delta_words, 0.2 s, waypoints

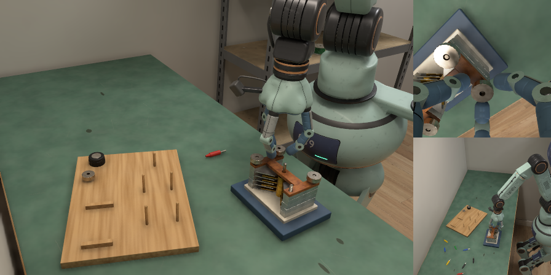R 154 395 630, 0 100 0, 63 0 78, 30, tips 0 -23 146, 20 11 147, -20 12 147. Base. Camera 497, 2 52 86, 100 -3 0

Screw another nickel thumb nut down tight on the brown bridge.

R right 2 down 1 near 1 cw 3 close 10t500505500i496498500m505497500 B500500500
